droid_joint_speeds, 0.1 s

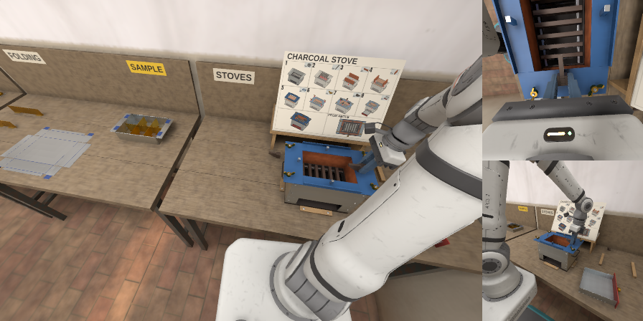R joints 37 11 119 10 56 52, 400 -215 180, 2 18 -98, 100 -9 0, 19. Torso joints 469. Base. Camera -1 157 674, 62 6 -78, 10 -100 0

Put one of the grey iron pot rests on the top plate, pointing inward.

[0.00, 0.01, 0.00, 0.01, 0.00, 0.00, 0.73, 0.000, 0.000, 0.000, 0.00]
